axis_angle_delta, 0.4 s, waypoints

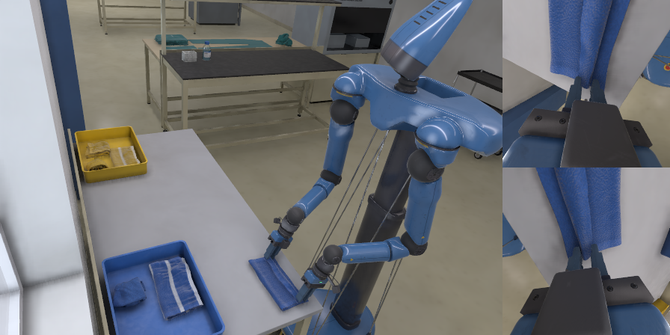R 405 -99 849, 44 1 -90, 90 3 44, 20. L 390 144 849, 44 1 -90, -90 -3 -44, 20. Base. Camera 1112 850 2045, -43 -73 -54, -89 44 11

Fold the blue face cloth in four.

right position: -1.1 -0.1 -0.1; rotation: 0.01 1.00 0.01 9.0; gripper: 2.7
left position: -1.0 0.0 -0.1; rotation: -0.04 1.00 0.00 9.1; gripper: 2.7
base: 0.0 0.0 0.0
